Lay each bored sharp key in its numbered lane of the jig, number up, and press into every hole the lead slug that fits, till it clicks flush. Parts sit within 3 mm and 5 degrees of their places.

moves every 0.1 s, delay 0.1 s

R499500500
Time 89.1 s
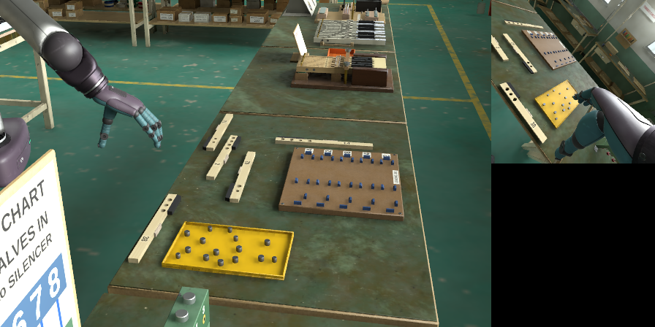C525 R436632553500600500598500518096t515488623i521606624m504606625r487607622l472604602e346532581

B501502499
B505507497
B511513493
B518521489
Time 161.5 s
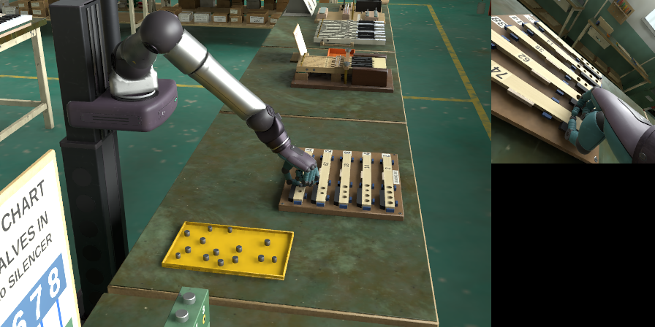C525 R538696622500600500598500481001t518534606i519556608m507544566r490541559l479541554e450583602

Rt500499500i500499500
Rt500498500i500502500
Rt500496500i499505500
Rt500491500i499512500m500500502r500500502l500500501
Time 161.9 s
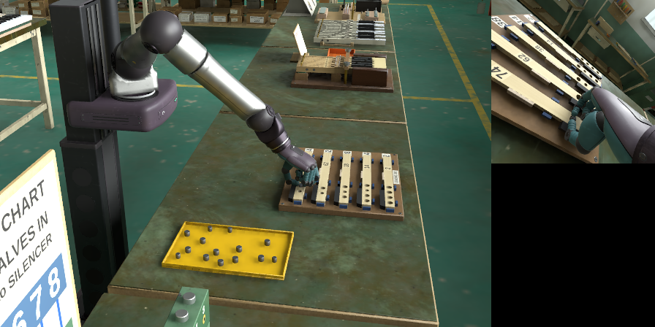C525 R538696622500600500598500481003t518532607i519556608m507544566r490541559l479541554e450583602

Rt500494501i499513500m500500505r500500503l500499503
Rt500497500i499511500m500500506r499500503l500498503
Rt500501500i500502500m500500505r499500503l501498503
Ri500498500m500500503l500500502
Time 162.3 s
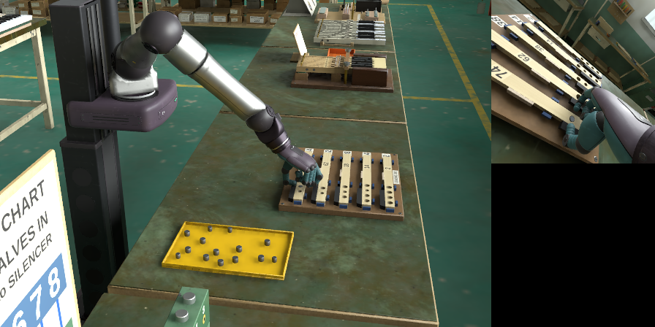C525 R538696622500600500598500481016t518526607i517570608m507543571r490541562l478539557e450583602

R500498501r500500502
R499493500i500498500m500500501r500500502l500500501
R497485499500501500500
R487480492500504500500r500499501e487480506
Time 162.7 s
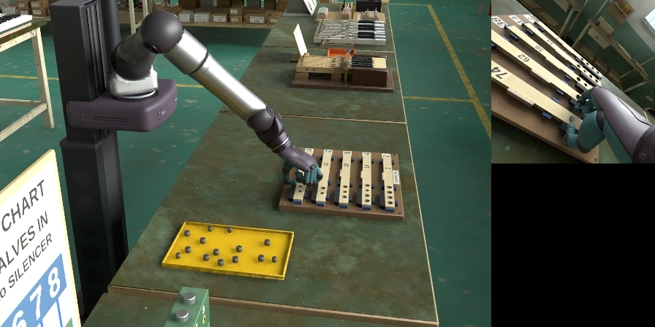C525 R538696622500600500598500481014t518527607i517568608m506543574r490541565l478539559e450583602

R473482480500510500500e473483499
R459488469500515500500e460490492
R450494461500519500500e453495488
R446498458500519500500e450497489
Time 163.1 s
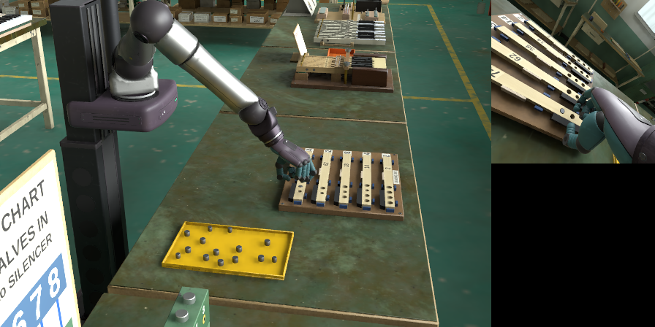C525 R531690617500600500596500472013t517527607i517567608m506543574r490540566l478539559e443577603

R444499458500518500500e450497492
R444500458500516501500e450496496
R444499458500513501500
R444500458500510500500
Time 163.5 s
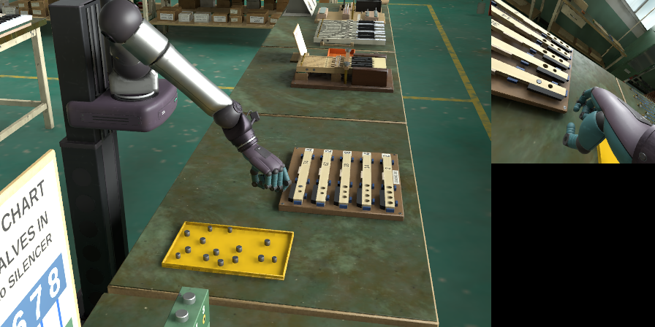C525 R513690602500600500588500453013t517527607i517567608m506543574r490540566l478539559e426576599

R444500458500507500500
R444500457
R444499457e462489512
R448505461500501500500e464497508
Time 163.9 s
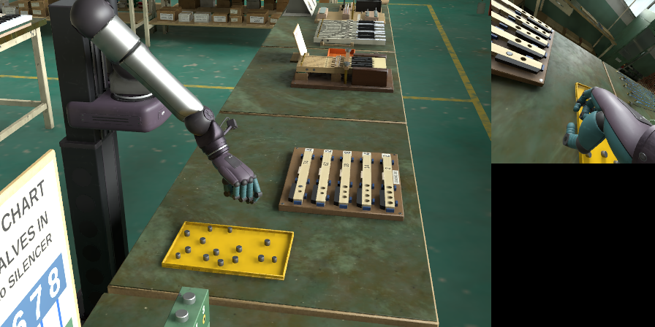C525 R495690588500600500583500444013t517527607i517567608m506543574r490540566l478539559e410573601

R455515466e467511500
R467524476e474522493
R482526486e482527489
R493521496e489523490
